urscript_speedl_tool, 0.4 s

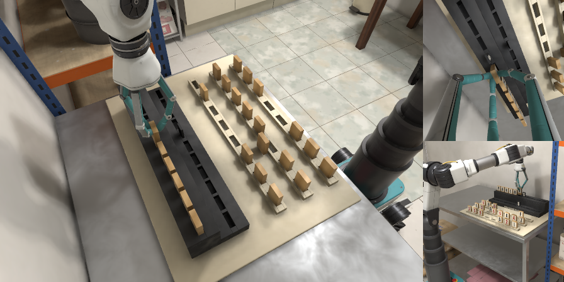R -155 479 379, -6 100 -5, 85 2 -53, 6, tips 0 -7 198, 14 8 199, -4 0 198. Base. Camera 1457, -4 81 58, 100 5 0

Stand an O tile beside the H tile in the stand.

speedl(in_tool([0.001, 0.001, 0.004, 0.00, 0.00, -0.02]), a=5)
rq_move(252)
set_thumb([0.000, 0.000, 0.000])
set_index([0.000, 0.000, 0.000])
set_middle([0.000, 0.000, 0.000])
set_base([0.000, 0.000, 0.000])
